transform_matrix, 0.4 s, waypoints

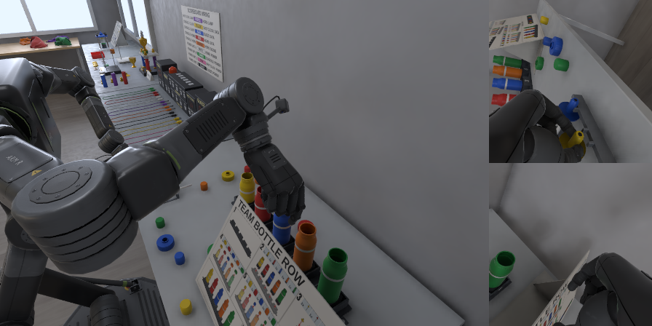R 452 -480 352, -3 -2 -100, 23 -97 1, 29, tips 15 16 125, 15 77 126, 7 43 74, -10 40 66, -22 39 60. L 282 152 43, 50 0 -87, 0 100 0, 2, tips 15 -35 124, 16 -60 125, 7 -44 66, -9 -40 59, -21 -40 53. Base. Camera 203 -801 732, 39 73 -56, 88 -48 -1
right matrix: 0.972 0.232 -0.027 0.452 0.231 -0.973 -0.017 -0.480 -0.030 0.010 -1.000 0.352; gripper: 0.029; thumb: 0.015 0.016 0.125; index: 0.015 0.077 0.126; middle: 0.007 0.043 0.074; ring: -0.010 0.040 0.066; little: -0.022 0.039 0.060
left matrix: -0.866 -0.005 0.500 0.282 -0.006 1.000 0.000 0.152 -0.500 -0.003 -0.866 0.043; gripper: 0.002; thumb: 0.015 -0.035 0.124; index: 0.016 -0.060 0.125; middle: 0.007 -0.044 0.066; ring: -0.009 -0.040 0.059; little: -0.021 -0.040 0.053
base: 0.000 0.000 0.000

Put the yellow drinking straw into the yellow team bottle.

right matrix: 0.975 0.222 -0.019 0.452 0.222 -0.975 -0.013 -0.480 -0.022 0.009 -1.000 0.352; ring: -0.010 0.041 0.067; little: -0.021 0.039 0.060
left matrix: -0.868 -0.020 0.497 0.281 -0.019 1.000 0.006 0.152 -0.497 -0.004 -0.868 0.049; gripper: 0.000; thumb: 0.016 -0.041 0.122; index: 0.017 -0.054 0.123; middle: 0.006 -0.044 0.066; ring: -0.010 -0.041 0.058
